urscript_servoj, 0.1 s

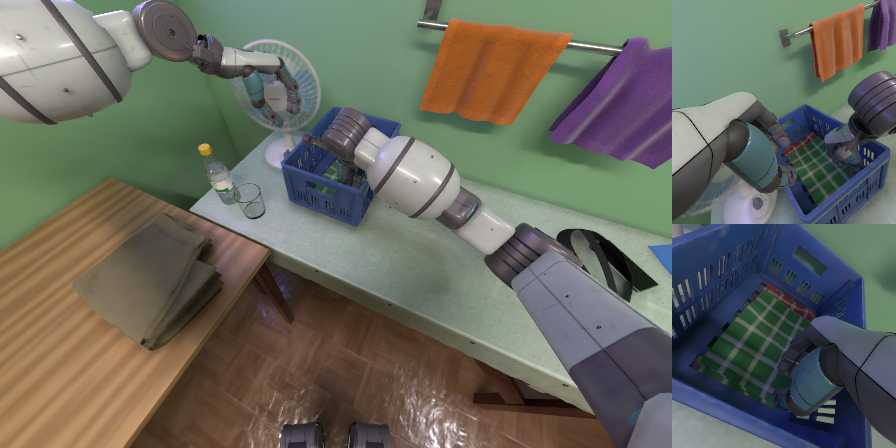R joints 76 24 -56 101 28 -105 79, 734 -37 834, -18 8 -98, 87 -44 -20, 27, tips 21 34 153, 30 82 154, 6 82 154. L joints 117 55 -89 101 102 -40 4, 775 126 1063, -1 -34 -94, -74 63 -22, 32, tips 21 -32 154, 29 -84 155, 5 -84 154. Torso joints 437. Base. Head 0 54. Camera 209 0 1381, 58 0 -81, 0 -100 0
servoj([1.3319, 0.4143, -0.9808, 1.7587, 0.4916, -1.8386, 1.3781]) # right
rq_move(196) # right
set_thumb([0.021, 0.034, 0.153]) # right
set_index([0.030, 0.082, 0.154]) # right
set_middle([0.006, 0.082, 0.154]) # right
servoj([2.0431, 0.9609, -1.5588, 1.7685, 1.7833, -0.6977, 0.0652]) # left
rq_move(186) # left
set_thumb([0.021, -0.032, 0.154]) # left
set_index([0.029, -0.084, 0.155]) # left
set_middle([0.005, -0.084, 0.154]) # left
set_torso([0.437])
set_base([0.000, 0.000, 0.0000])
set_head([0.0005, 0.9484])

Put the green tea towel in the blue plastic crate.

servoj([1.3527, 0.4121, -0.9786, 1.7622, 0.5092, -1.8575, 1.3783]) # right
rq_move(197) # right
set_thumb([0.021, 0.035, 0.153]) # right
servoj([2.0422, 0.9609, -1.5592, 1.7684, 1.7831, -0.6971, 0.0649]) # left
set_middle([0.006, -0.084, 0.155]) # left
set_base([0.000, 0.000, 0.0001])
